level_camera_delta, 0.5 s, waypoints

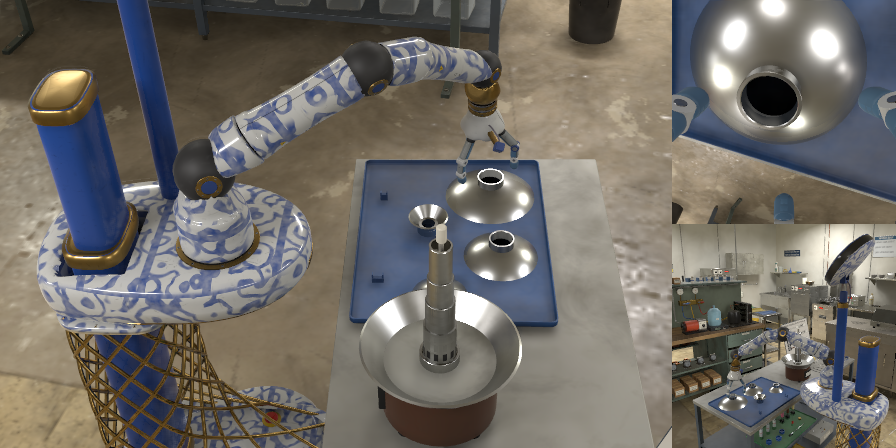R 242 1246 1678, 5 99 12, -97 1 25, 119, tips 0 -68 147, 58 34 147, -59 34 147. Base. Camera 2123, -4 64 77, 100 6 0

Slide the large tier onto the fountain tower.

R493539497501500500499t500500500i500500500m501500500 B500500500
